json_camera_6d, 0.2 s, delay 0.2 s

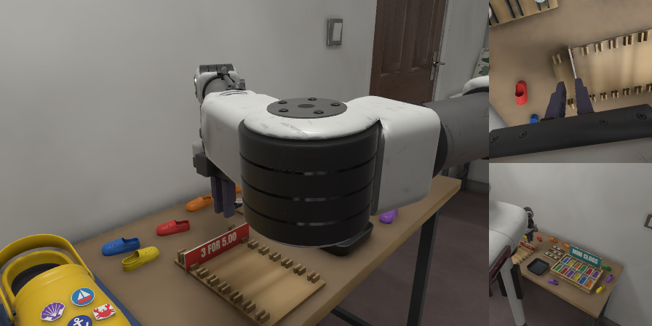R -37 83 651, 4 94 33, 68 22 -70, 16. Base. Camera 385, -3 -94 -33
{"arm": {"position": [-0.037, 0.083, 0.651], "rotation": [0.729, -0.253, 0.637, 0.684, 0.220, -0.695], "gripper": 0.016}, "base": [0.000, 0.000, 0.000]}

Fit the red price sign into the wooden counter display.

{"arm": {"position": [-0.056, 0.110, 0.628], "rotation": [0.728, -0.249, 0.639, 0.685, 0.219, -0.695], "gripper": 0.016}, "base": [0.000, 0.000, 0.000]}
